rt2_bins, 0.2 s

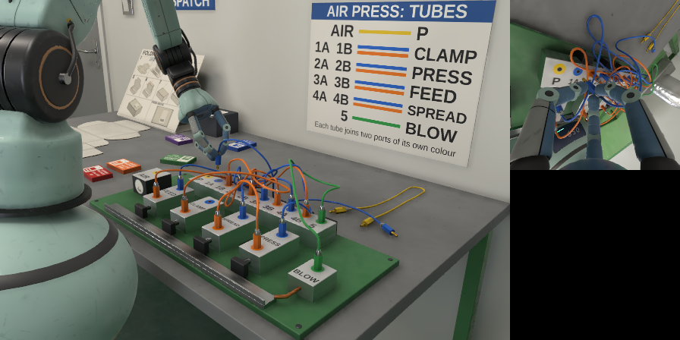R 412 17 106, -14 -59 -80, -25 -76 60, 12, tips 0 -21 147, 10 3 145, -10 3 145. Base. Camera -350 -575 406, 79 51 -34, 54 -84 0

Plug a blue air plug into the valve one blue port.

0 128 128 127 128 128 128 255 128 128 128 128 128 128 128 128 128 128 128 128
